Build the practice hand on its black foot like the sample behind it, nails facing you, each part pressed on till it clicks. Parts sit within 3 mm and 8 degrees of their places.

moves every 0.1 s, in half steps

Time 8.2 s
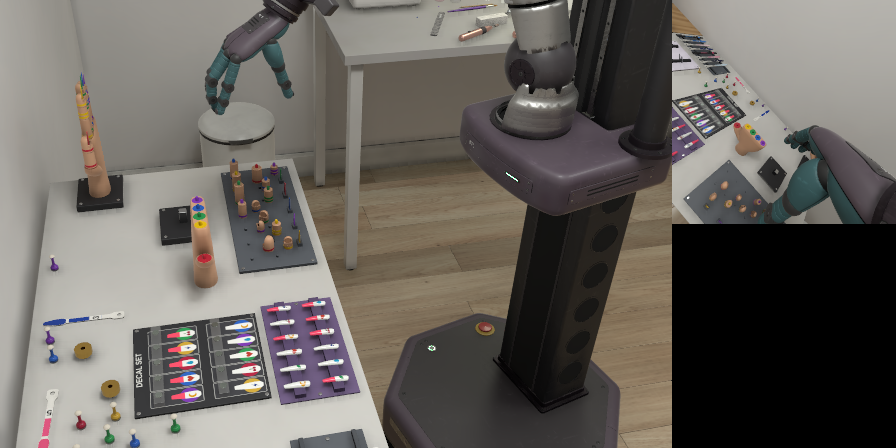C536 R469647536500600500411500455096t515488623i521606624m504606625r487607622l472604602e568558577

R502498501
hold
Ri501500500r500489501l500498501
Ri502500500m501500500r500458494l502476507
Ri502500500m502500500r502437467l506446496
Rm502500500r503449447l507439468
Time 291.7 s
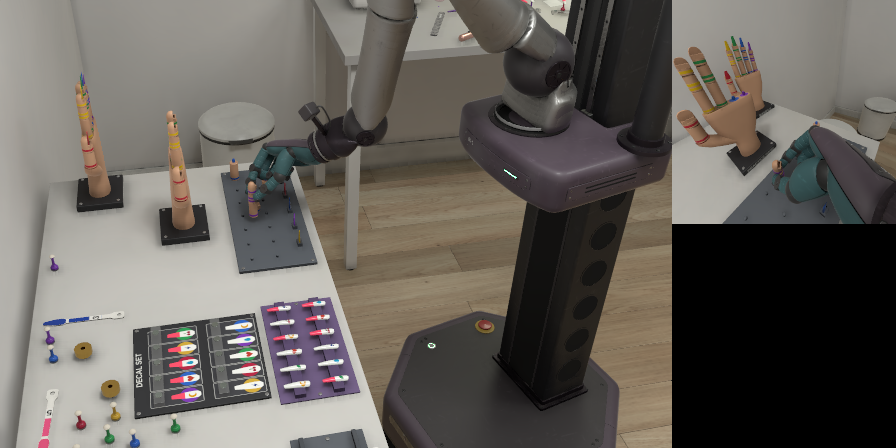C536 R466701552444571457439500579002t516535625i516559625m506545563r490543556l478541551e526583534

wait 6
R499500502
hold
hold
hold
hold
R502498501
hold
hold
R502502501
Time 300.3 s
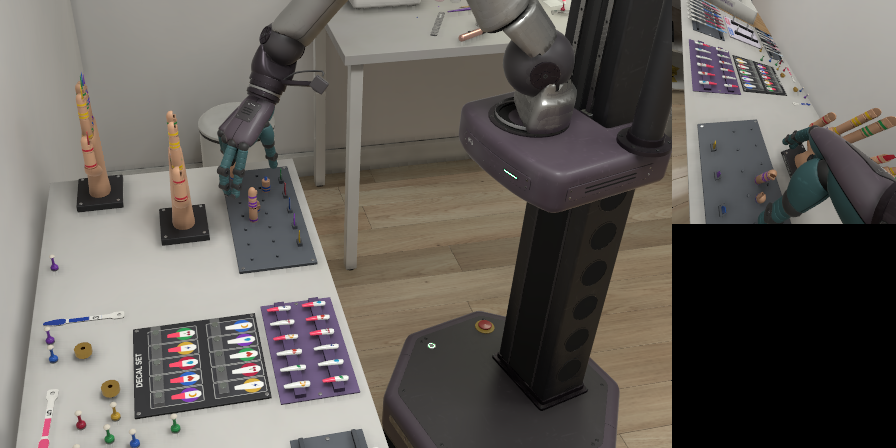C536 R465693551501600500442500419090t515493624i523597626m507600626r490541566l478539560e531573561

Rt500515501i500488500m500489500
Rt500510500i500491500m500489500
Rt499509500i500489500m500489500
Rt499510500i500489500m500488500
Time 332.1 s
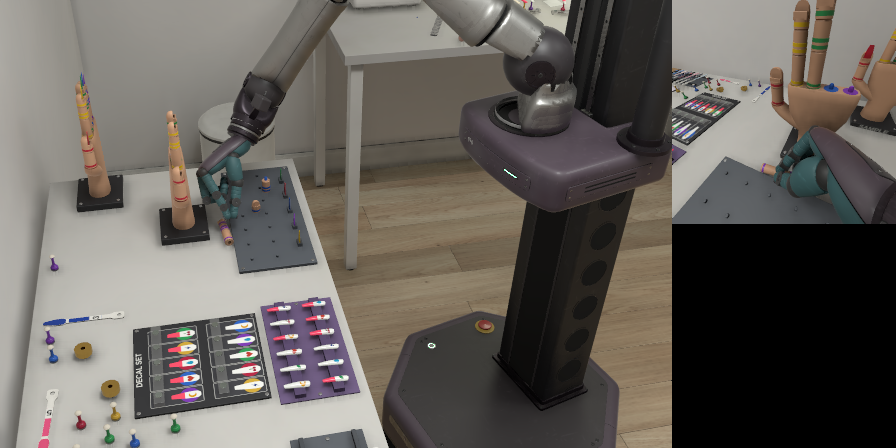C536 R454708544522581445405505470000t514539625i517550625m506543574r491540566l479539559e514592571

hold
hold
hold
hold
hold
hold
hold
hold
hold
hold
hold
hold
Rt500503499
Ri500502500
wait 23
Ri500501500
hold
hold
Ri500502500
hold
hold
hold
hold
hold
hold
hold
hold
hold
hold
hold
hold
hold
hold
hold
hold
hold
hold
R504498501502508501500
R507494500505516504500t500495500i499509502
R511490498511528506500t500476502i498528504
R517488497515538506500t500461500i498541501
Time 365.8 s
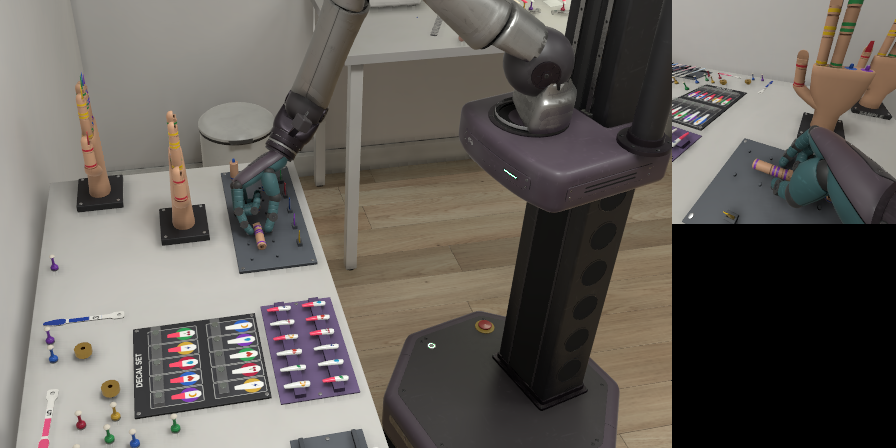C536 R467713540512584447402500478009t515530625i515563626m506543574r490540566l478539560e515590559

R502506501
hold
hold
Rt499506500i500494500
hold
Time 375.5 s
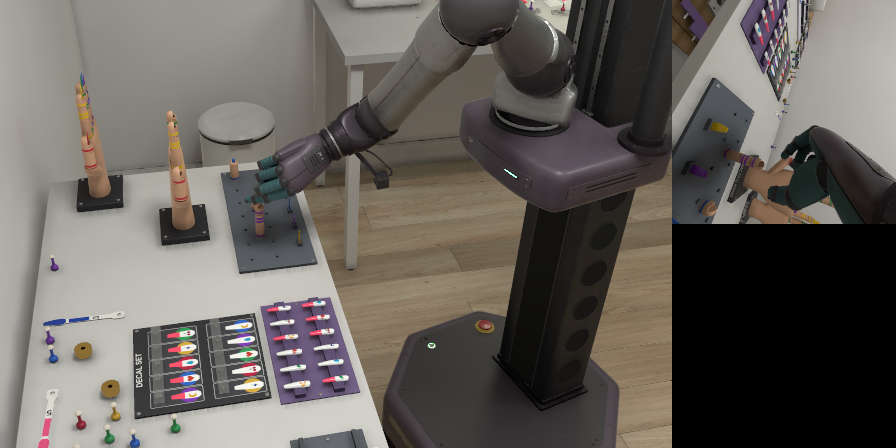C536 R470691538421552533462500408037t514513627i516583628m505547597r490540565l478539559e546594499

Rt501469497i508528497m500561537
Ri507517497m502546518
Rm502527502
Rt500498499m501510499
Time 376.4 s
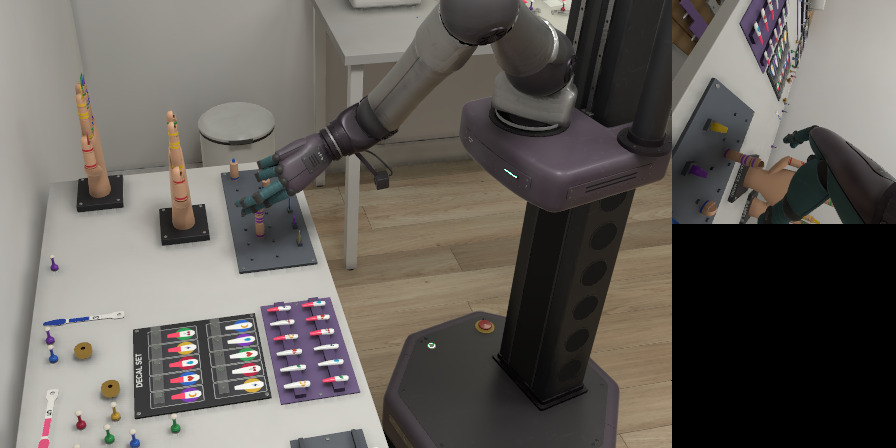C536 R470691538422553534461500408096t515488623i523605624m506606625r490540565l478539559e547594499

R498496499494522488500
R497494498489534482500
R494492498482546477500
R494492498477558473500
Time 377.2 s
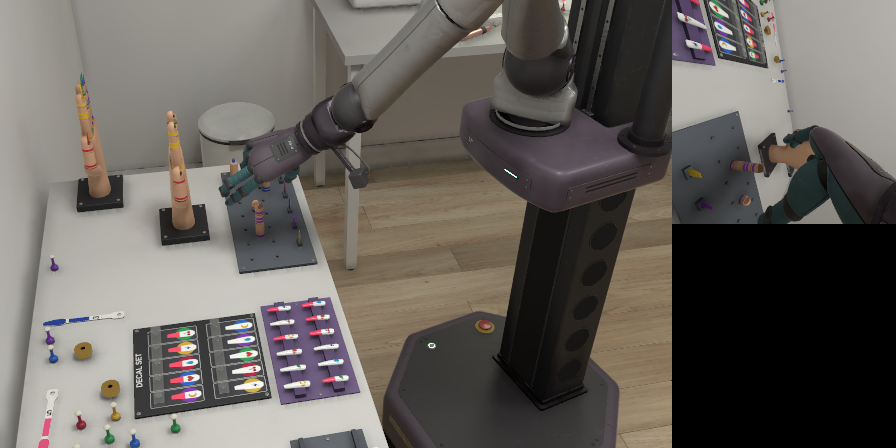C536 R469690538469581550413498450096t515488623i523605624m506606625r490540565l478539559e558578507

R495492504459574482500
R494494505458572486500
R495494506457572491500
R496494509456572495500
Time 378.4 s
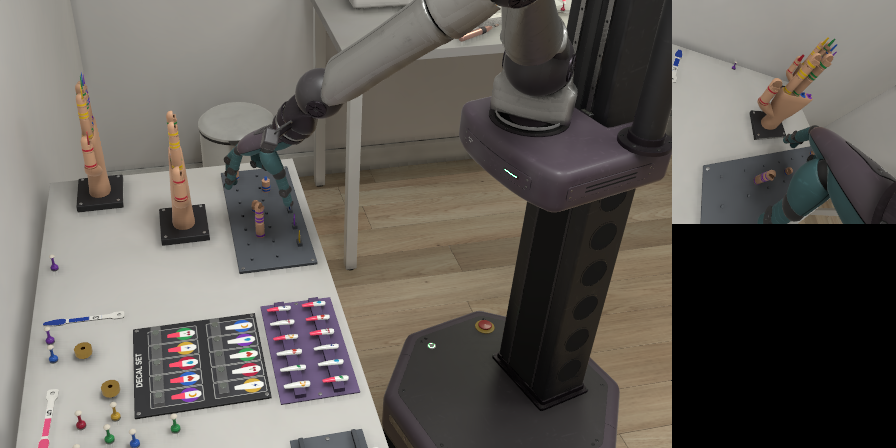C536 R469692538500600500413500549096t515488623i523605624m506606625r490540565l478539559e556583503

hold
hold
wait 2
Rt500514502i500492501m500491501
Rt500518502i500488501m500487501
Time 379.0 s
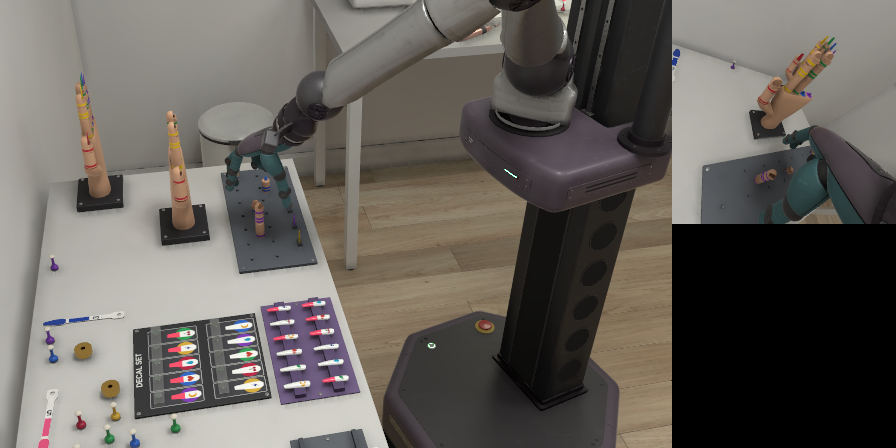C536 R469693538500600501413499549091t515495624i523600626m506602626r490540565l478539559e556583502

Ri500487500m500488500
Rt500511500i500490500m500489500
Rt500512500i500489500m500489500
Rt500513500i500488500m500488500
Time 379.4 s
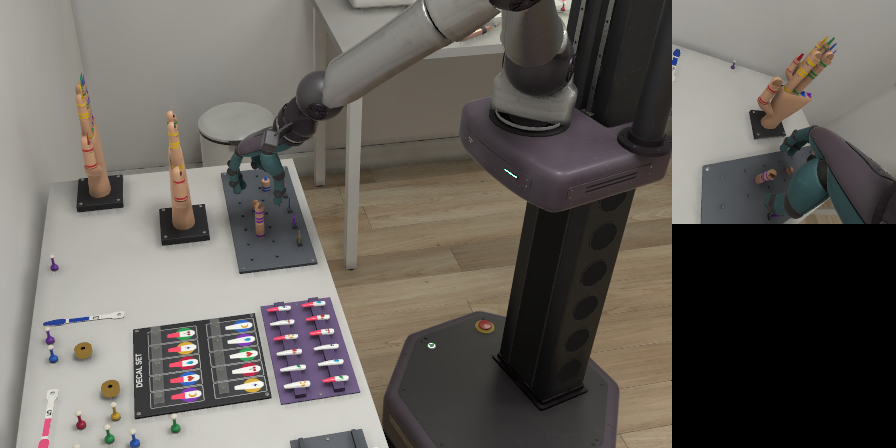C536 R469693538500600501413499549059t515512625i523585626m506586626r490540565l478539559e556583502

Rt500512500i500489500m500488500
Rt500510500i500488500m500488500
Rt500509500i500488500m500487500
Rt500509500i500488500m500487500
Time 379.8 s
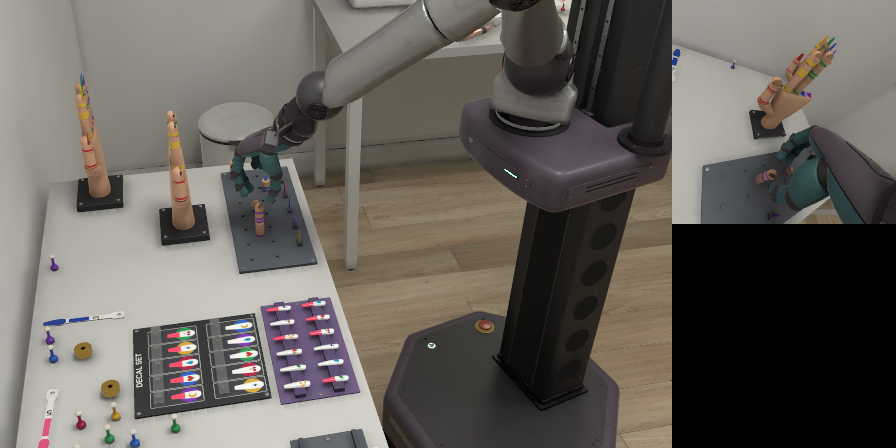C536 R469693538500600501413499549031t515524625i523570626m506571626r490540565l478539559e556583502

Rt500503499i500498499m500497499
Ri500498500m500498500
Rt500502499i500498499m500498499
Rt500507499i500494500m500495499r500501499l501500499
Rt500510498i500494499m500494498r500500497l501501497
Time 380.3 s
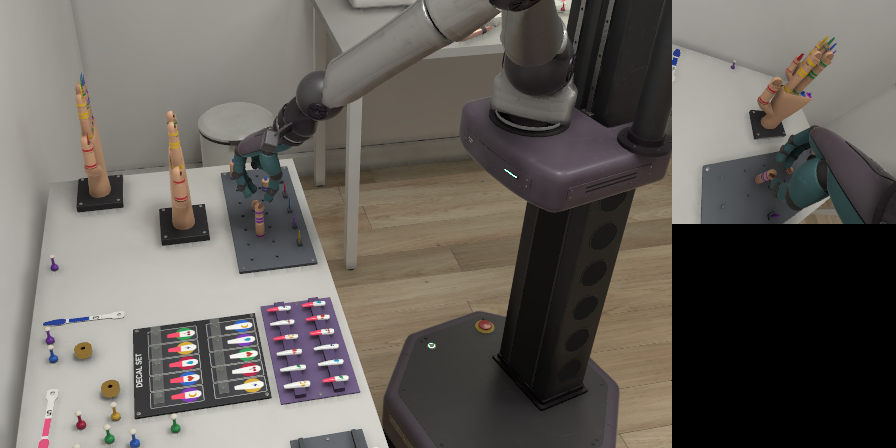C536 R469693538500600501413499549020t515529624i523564625m506565625r490540565l479539559e556583502

Rt500498501i500500501m500500501r500500499l501500500
Rt500498500i500501500m500500501r500500501l500500501
Rt500496501i500502500m500502501r500500502
Ri500501500r500500502l500500501
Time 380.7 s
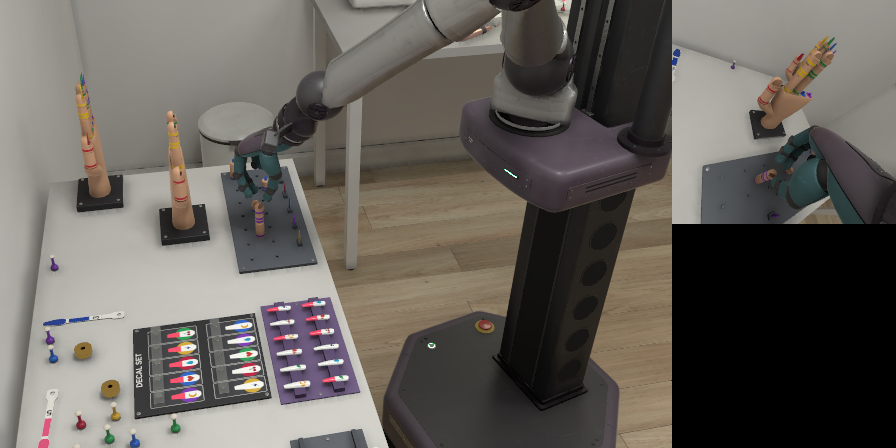C536 R469693538500600501413499549019t515530624i523564625m506564625r490540566l479539559e556583502

hold
hold
R498504503498512499500
R498510503498520499500
R498518503498520499500
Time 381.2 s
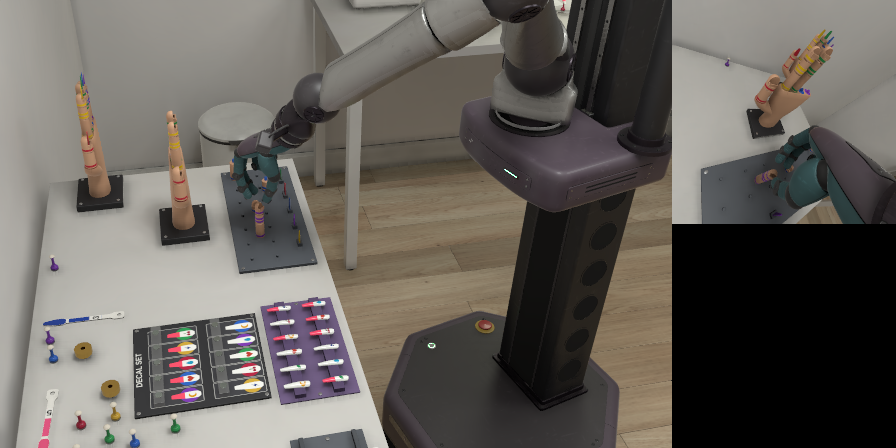C536 R468694539500600500417500555020t515530624i523564625m506564625r490540566l479539559e557586500

R500522503
R500524503
R500522503
R500518503
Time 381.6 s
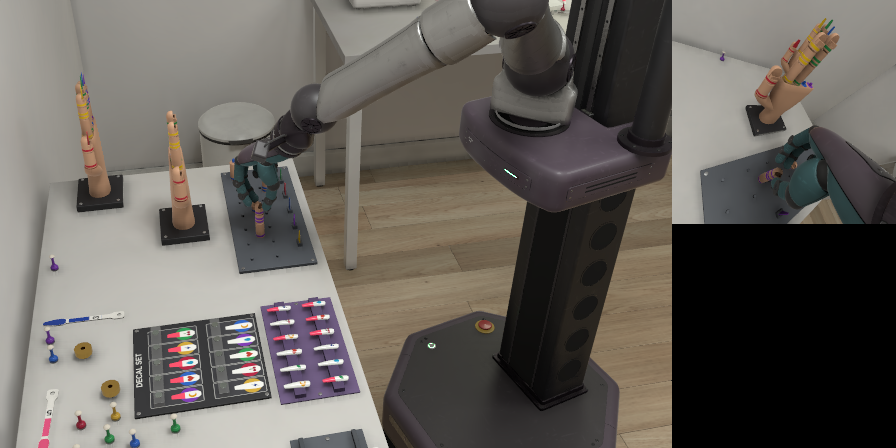C536 R468698539500600500419501558020t515530624i523564625m506564625r490540566l479539559e555590497

R500512503
hold
hold
hold
Rt500504500i500495500m500495500
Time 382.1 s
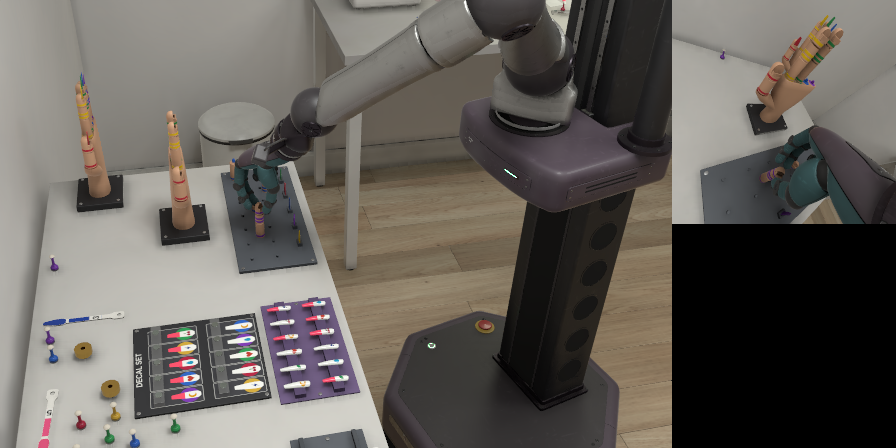C536 R468699539500600500419501558019t515530624i523564625m506564625r490540566l479539559e554591497

hold
Ri500495500m500495500
Rt500503500i500495500m500495500
Rt500503500i500495500m500495500
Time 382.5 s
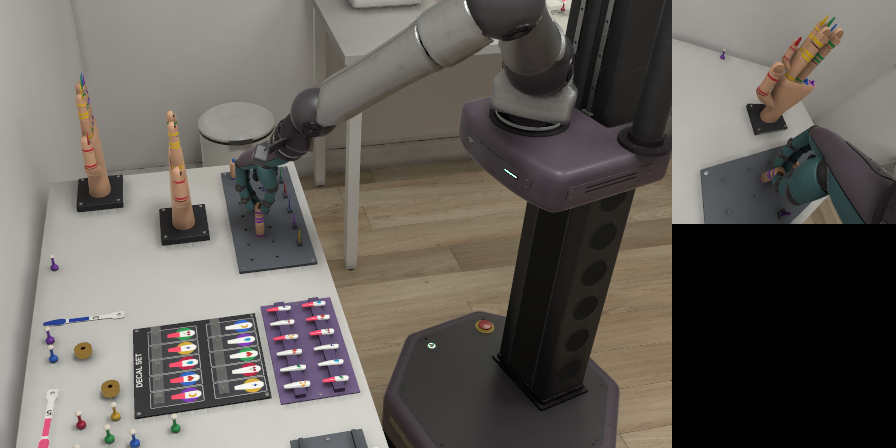C536 R468699539500600500419501558009t515534624i524558626m506558626r490540566l479539559e554591497

Rt500501501i500494500m500495500
Rt499500500i500497500m500499500
Rt500505498i500498499m500498498r500500499
Rt501511496i499498498m500497497r500500497l500500498
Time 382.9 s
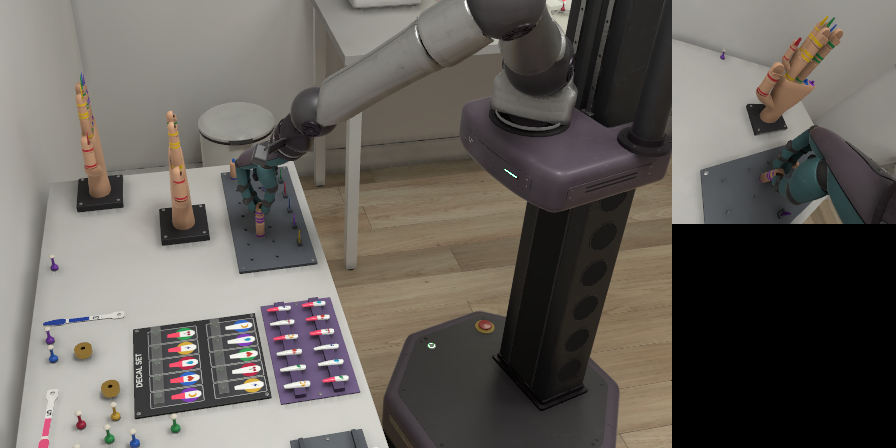C536 R468699539500600500419501558007t515533624i524555626m506556625r490540566l479539559e554591497

Rt501513496i499496498m500495497l501500497
Rr500500497
Rt501510497i499494498r500500497l501501497
Rr500500497
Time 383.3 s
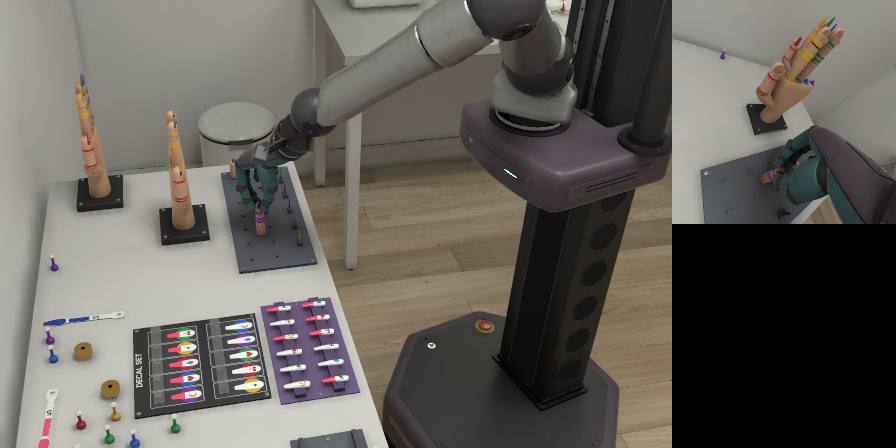C536 R468699539500600500419501558006t516536624i524556625m506557625r490540562l479540556e554591497

Rr500500497l500500498
Rr500500497l500500498
hold
Rr500501498l500501498
hold
R500498503
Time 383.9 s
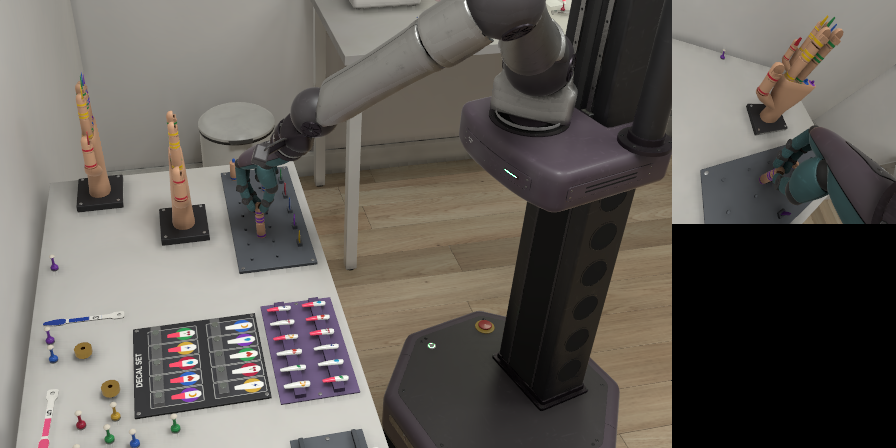C536 R468699539500600500419501558005t516535624i524555625m506556625r491540558l479540552e554591497

R500494503r499501499l500501499
R500490503
R502484501
R502480501r500501499l500501499
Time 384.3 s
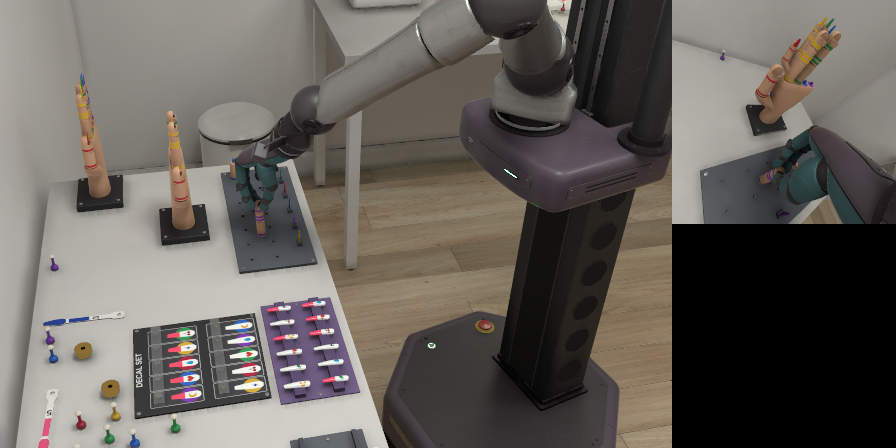C536 R468698539500600500419501558005t516536624i524555625m506557625r490541557l478541552e555590497

R500472503
R500460503
R496444505500496500500
R488428509500492500500
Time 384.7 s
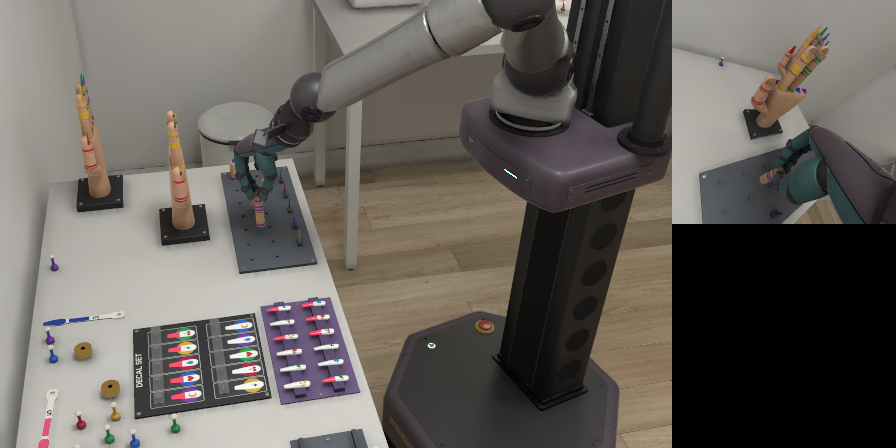C536 R468691539500600500418500558005t516536624i524555625m506557625r490542556l478542551e558587498

R474418515500484500500
R456414522500476500500
R440416530500466500500
R431422533498460499500
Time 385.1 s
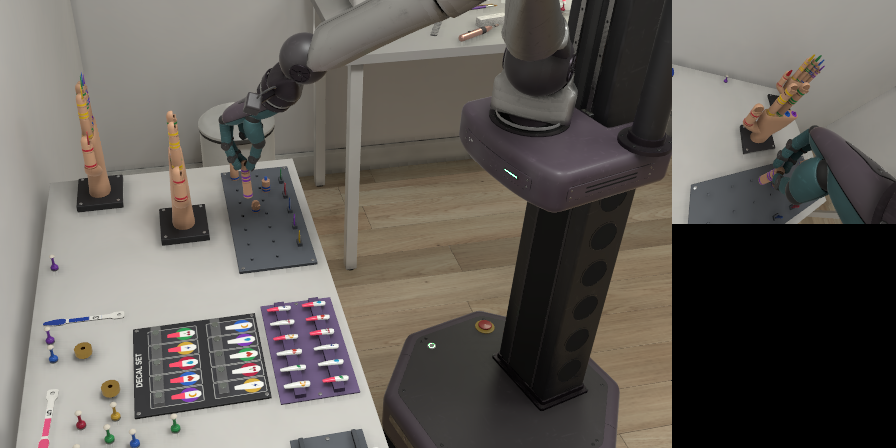C536 R461677541501600500411501547005t516536624i524555625m506557625r490542556l478542551e557577508

R427426535498456499500
R424426536499456502500
R424424536499456502500
R424424536499456502500
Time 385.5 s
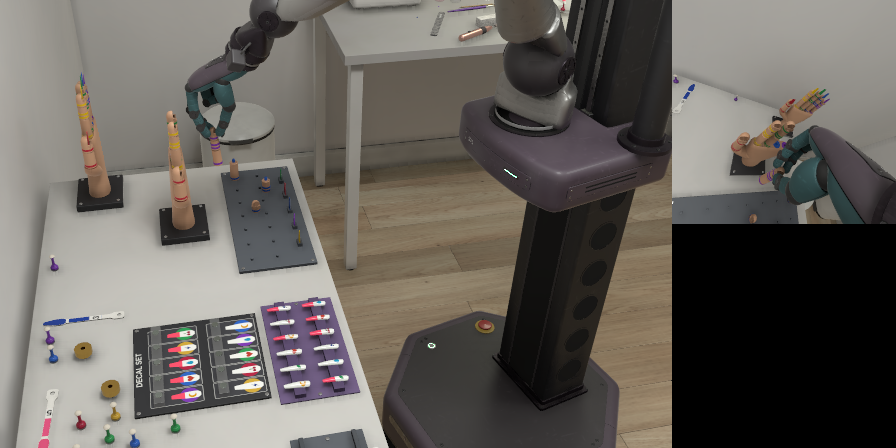C536 R448665547501600500402501522005t516536624i524555625m506557625r490542556l478542551e550568528

R425430537499456502500
R425436537499456502500
R435460531499462502500
R449498525499470502500
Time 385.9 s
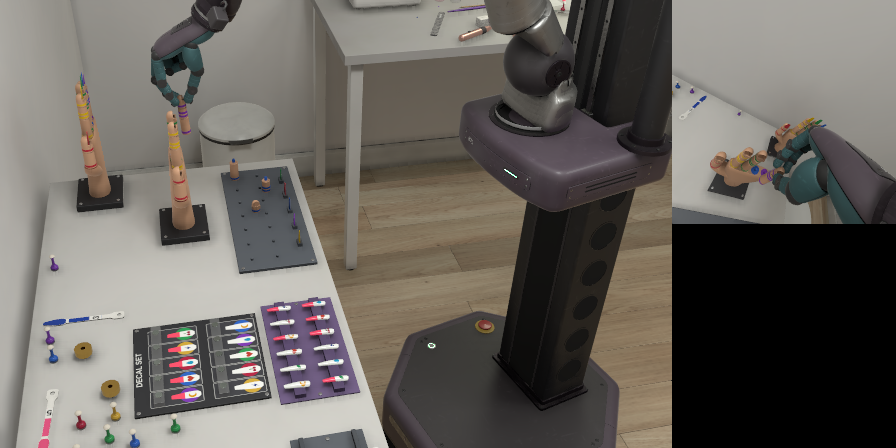C536 R435654553501600500400501496005t516536624i524555625m506557625r490542556l478542551e542567543

R468528516500480500500
R486538509
R496528505
R502516501
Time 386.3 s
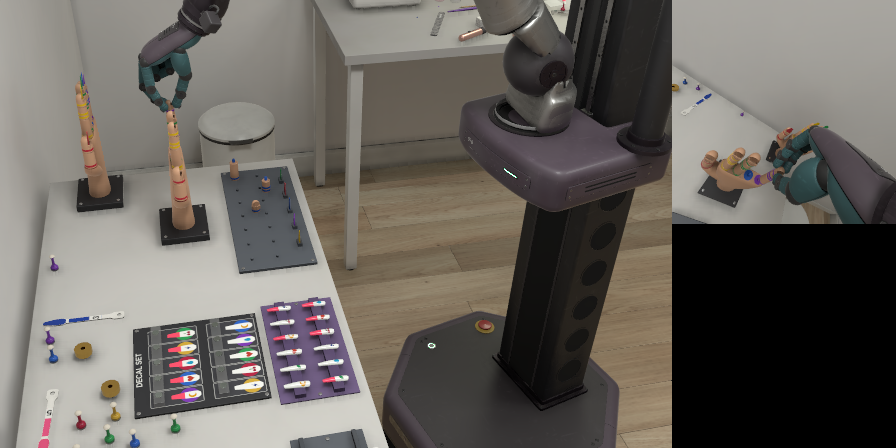C536 R431659555502600500401502487005t516536624i524555625m506557625r490542556l478542551e536570548

R503506500499500502500
hold
hold
R502498501
Rm500495498r500499501
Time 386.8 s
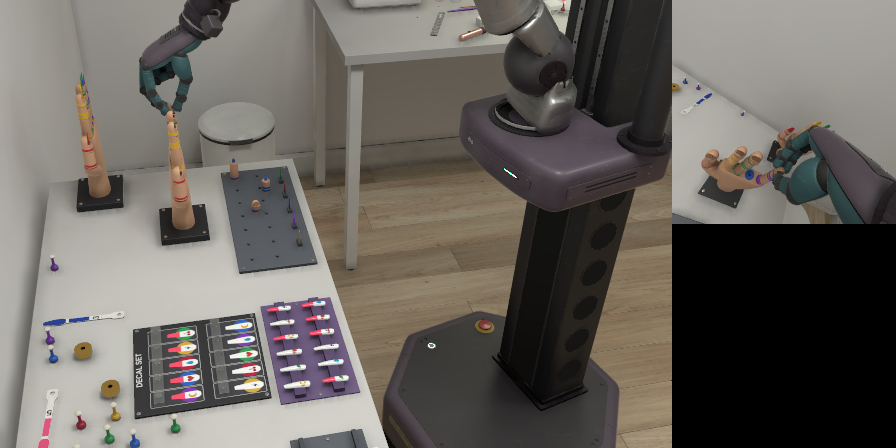C536 R431660555501600500401501487005t516536624i524555625m506557625r490542556l478542551e536570548

hold
hold
Rr500499500
hold
Rr500499501
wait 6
R503498500
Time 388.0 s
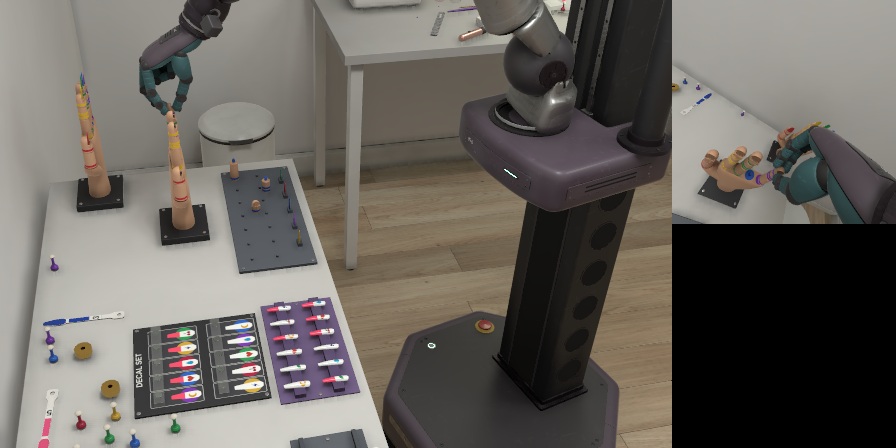C536 R431660555501600500401501487006t516536624i524555625m507557625r490540558l478542551e536570548

Re499504492
hold
hold
hold
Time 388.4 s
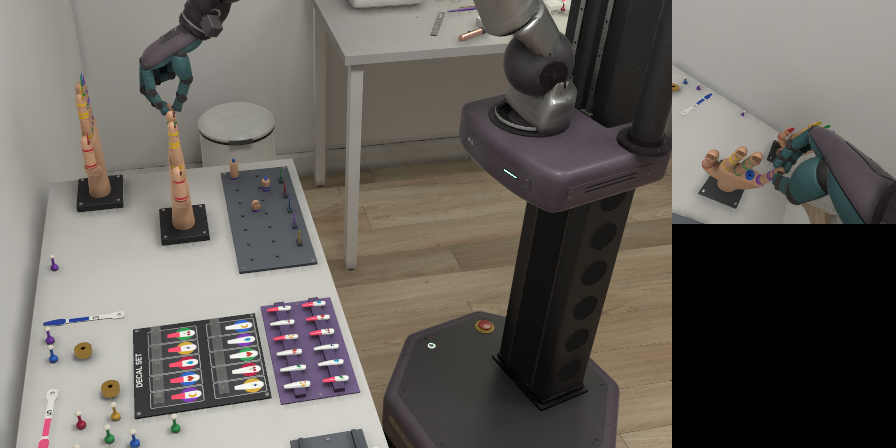C536 R431660555501600500401501487006t516536624i524555625m507557625r490540558l478542551e536570547

hold
R503502502499500504500
R503504502498500509500
R503504502498500509500
hold
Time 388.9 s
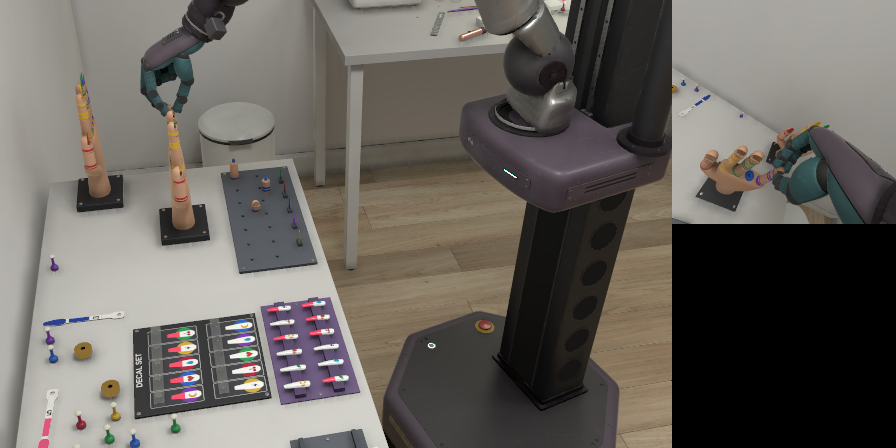C536 R431661555497600499401497487006t516536624i524555625m507557625r490540558l478542551e537570549

hold
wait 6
R503500502
R503502502
R502504501
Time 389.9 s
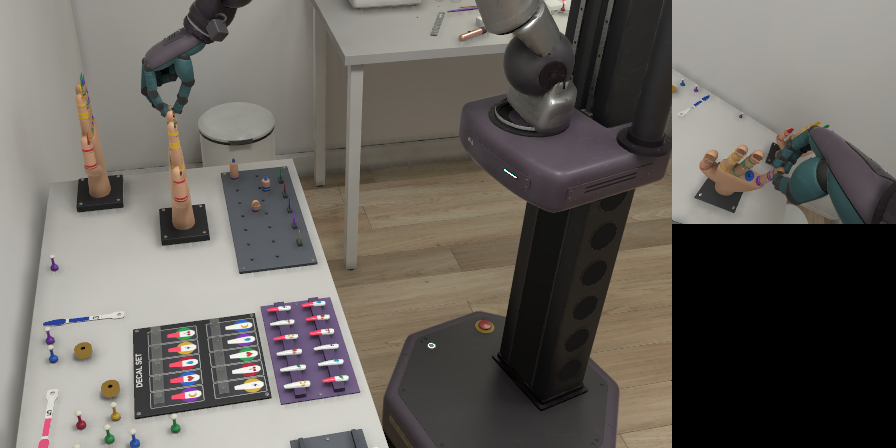C536 R431661555497600499401497487006t516536624i524555625m507557625r490540558l478542551e537569549

R502506501
R502506501
hold
hold
